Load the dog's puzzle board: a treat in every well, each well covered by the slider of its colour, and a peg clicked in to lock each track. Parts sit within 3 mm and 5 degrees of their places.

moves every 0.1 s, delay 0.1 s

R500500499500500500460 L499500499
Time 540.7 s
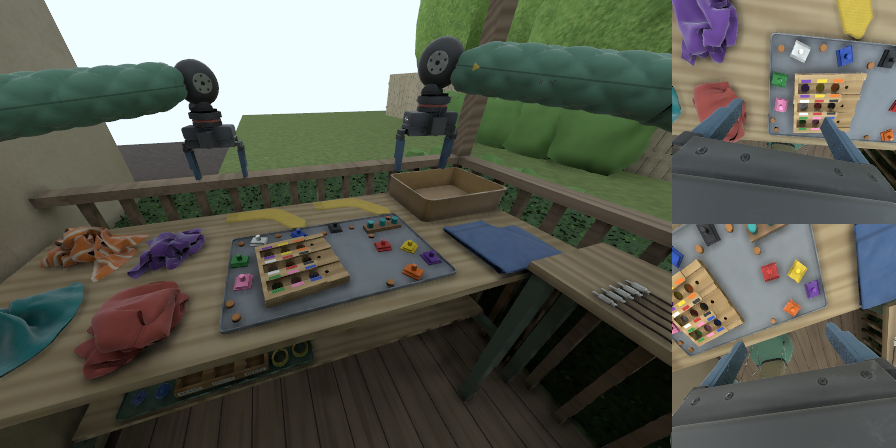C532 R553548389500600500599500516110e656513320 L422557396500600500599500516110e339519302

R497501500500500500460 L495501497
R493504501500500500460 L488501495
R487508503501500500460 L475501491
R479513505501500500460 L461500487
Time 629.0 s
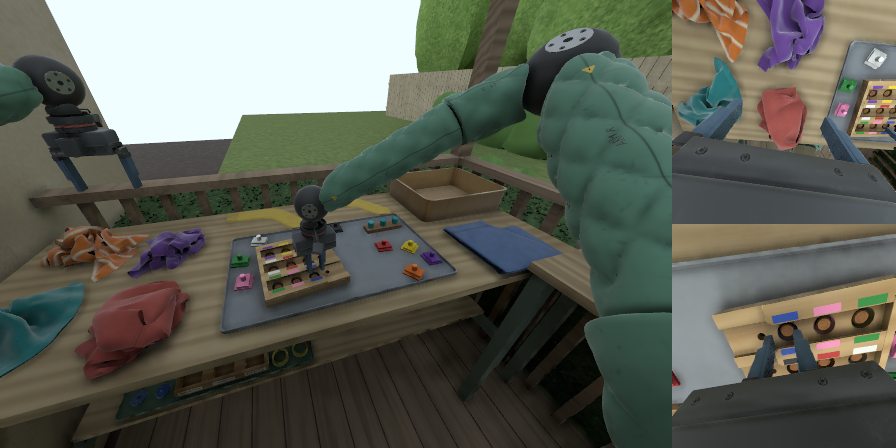C532 R486618372500600500410500457026e593499355 L362557377500600500599500516110e315531264

R543498510500483500500e551527494
R546501511500481500500
R546501511500480500500
R546501510500480500500e547525486
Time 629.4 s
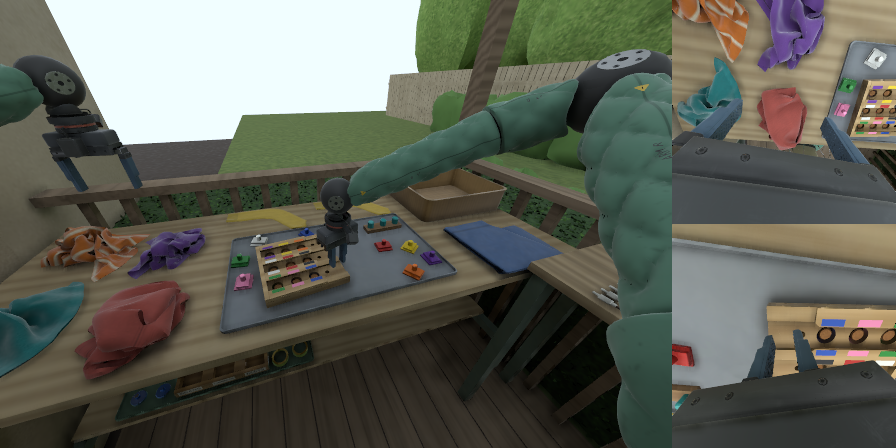C532 R503615376500600500423500437026e614506350 L362557377500600500599500516110e314531264

R545501510500481500500e547531485
R547501511500481500500
R546500511501481500500
R546500511501481499500
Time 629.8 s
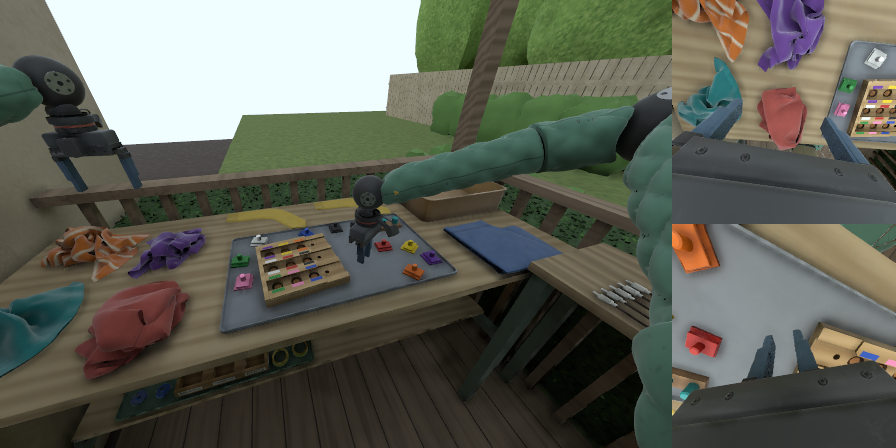C532 R523616381500600500445499416026e635517342 L361557377500600500599500516110e314531264

R545501511500481499500
R545501511500481500500e534526478
R547501511500481500500e533527477
R546501511500481500500e526518478
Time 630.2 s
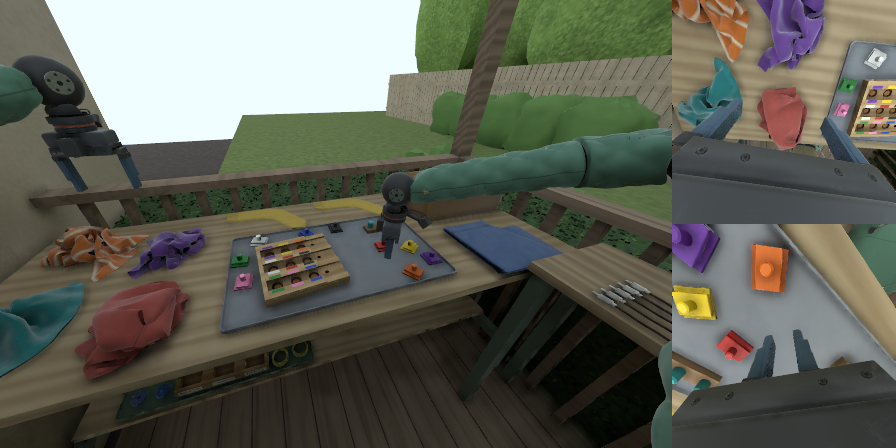C532 R543615386500600500472500404026e652526332 L361557377500600500599500516110e314531264

R545500511500481500500e524513477
R545500510500481500500e522512477
R546501511500481499500e521513478
R542502510500482499500e517511481
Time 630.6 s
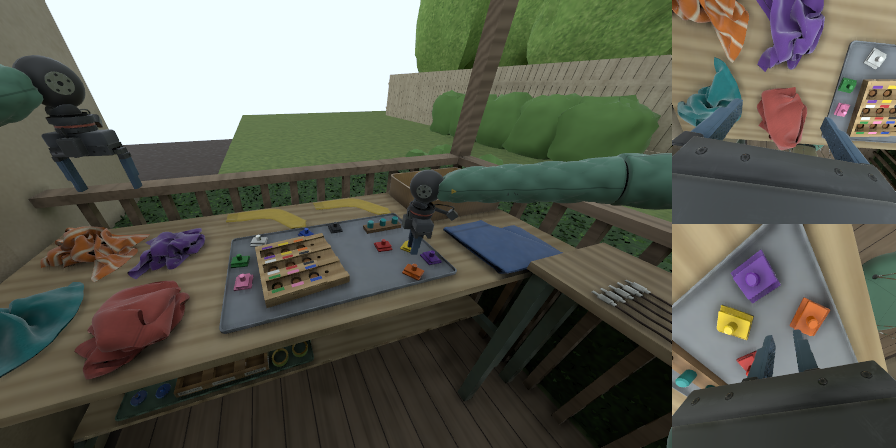C532 R563615391500600500501500400026e664533320 L361557377500600500599500516110e314531264

R538504509500484500500e513509484
R528507507501488500500
R516508503501493500500
R508506501
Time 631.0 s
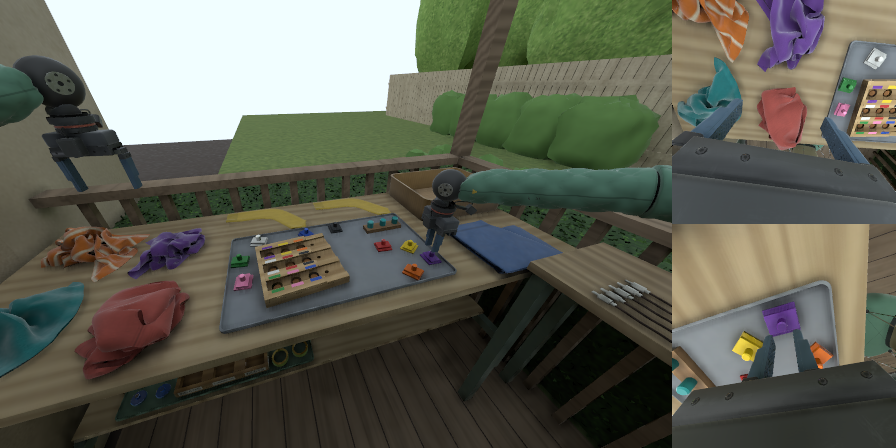C532 R579617396500600500524500403026e670538312 L361557377500600500599500516110e314531264

R502502500500499499500
hold
R500500499500500500500
hold
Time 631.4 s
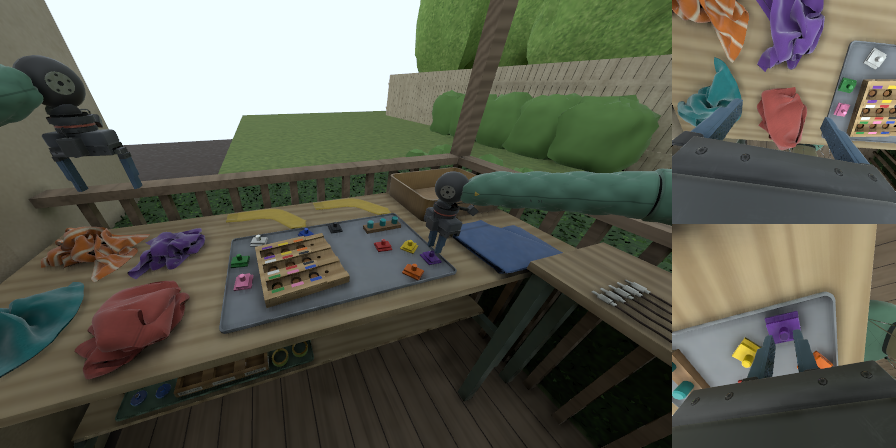C532 R581618396500600500527500404026e671539311 L361557377500600500599500516110e314531264

hold
hold
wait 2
R498507499
R497513499
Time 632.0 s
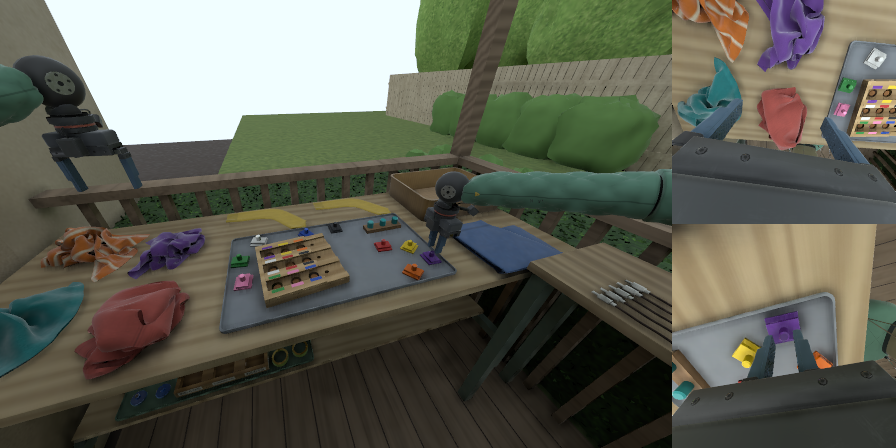C532 R581618396500600500527500404026e671539311 L361557377500600500599500516110e314531264

R498515499
R500513499
R500508499
R500503499
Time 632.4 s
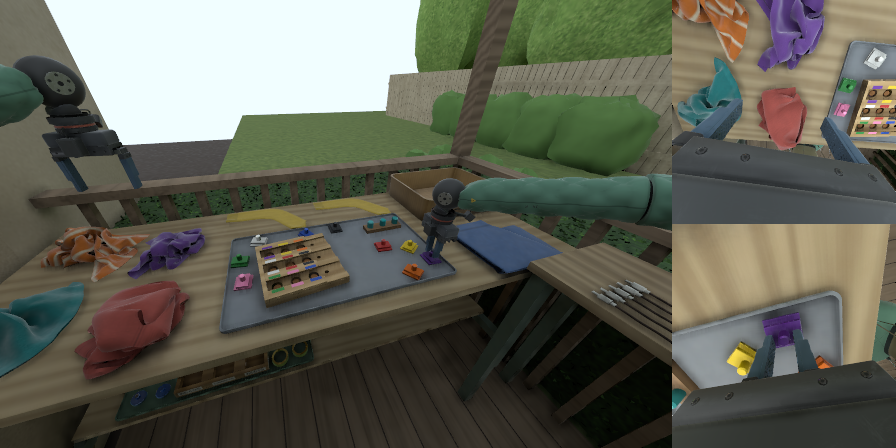C532 R580624396500600500527500404026e670540313 L361557377500600500599500516110e314531264

hold
R500500499500500500474
hold
hold
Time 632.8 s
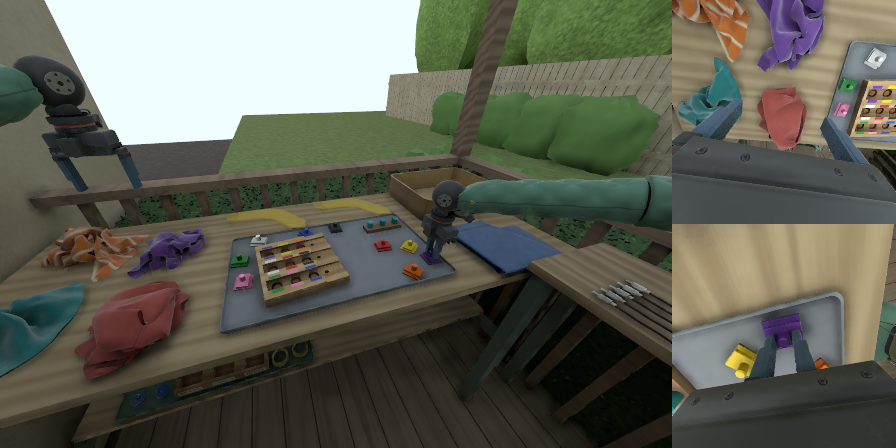C532 R580625396500600500527500404015e670541313 L361557377500600500599500516110e314531264

hold
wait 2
R499491499500501500500
R496480499500502500500
R487474501500505500500
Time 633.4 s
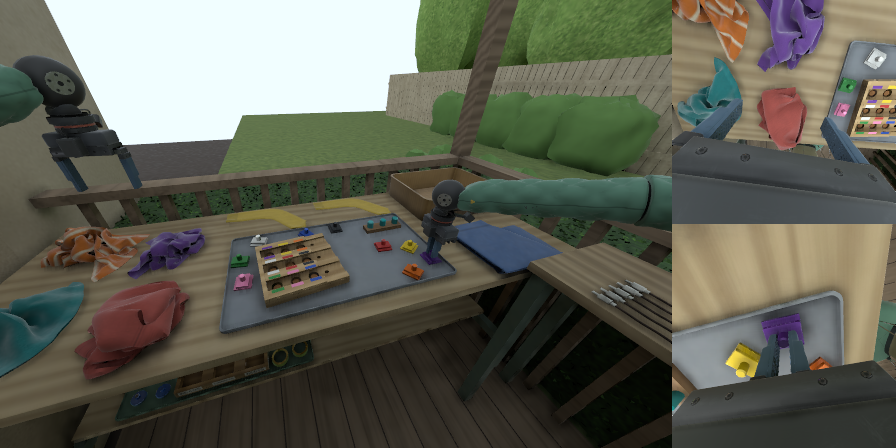C532 R580623396500600500527500404014e670540313 L361557377500600500599500516110e314531264

R477473503500510500500
R466482505500515500500
R459494506500517500500
R455500506500519500500
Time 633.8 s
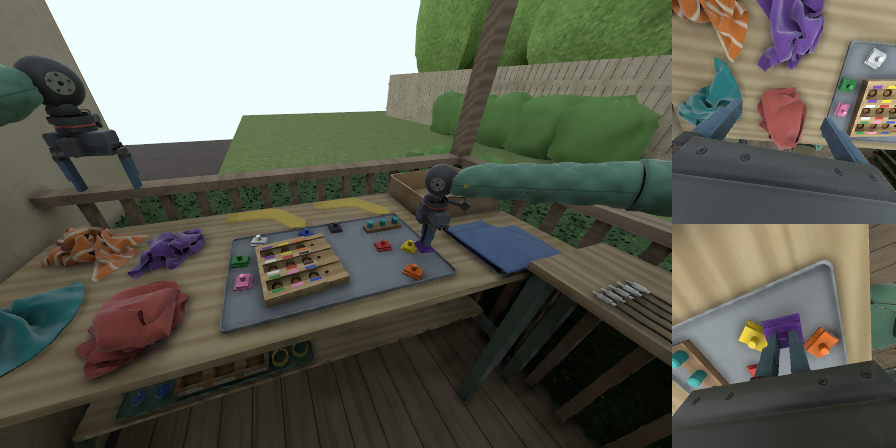C532 R571613398500600500512500401014e666536318 L361557377500600500599500516110e314531264

R455501506500519500500e468487533
R456500506501519500500e466486532
R454499506501519500500e466489531
R455500506500519501500e464491530
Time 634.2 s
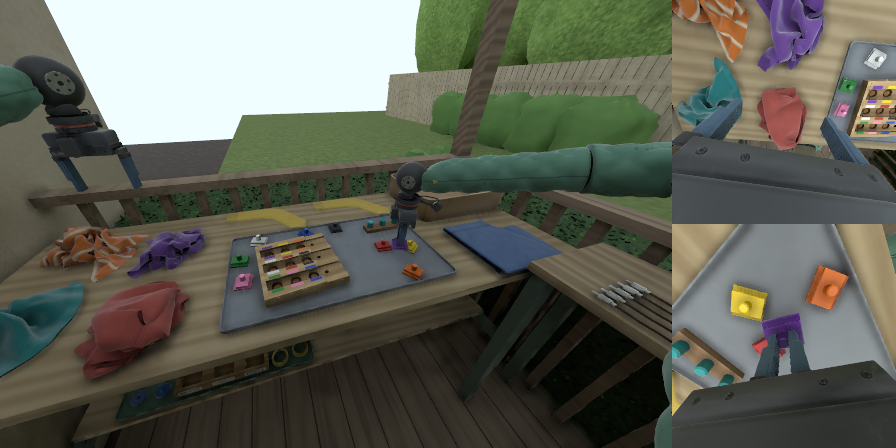C532 R551613401501600500483500401014e652530332 L361557377500600500599500516110e314531264

R456501506500519501500e464491528
R457501506500519500500e463492527
R456500506500519500500e460493527
R455500507501519500500e458493526
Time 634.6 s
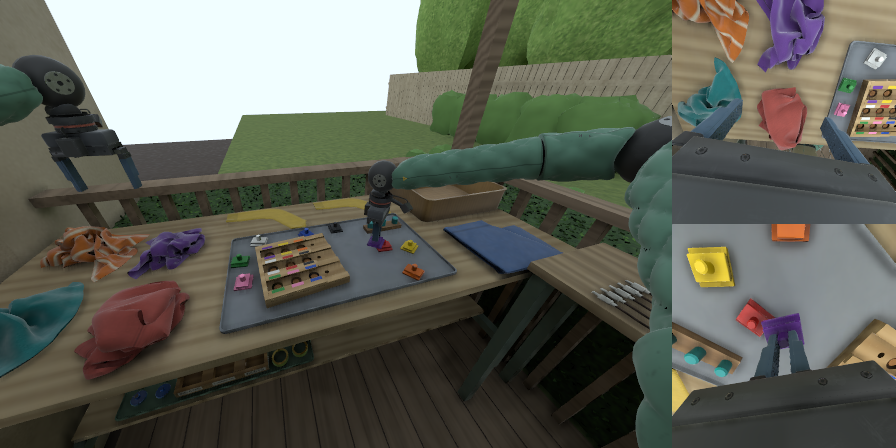C532 R531613403500600499455500410014e637526344 L361557377500600500599500516110e314531263

R456500506501519500500e460494523
R456500506500519501500e459495522
R456500506500519501500
R456500507501519500500
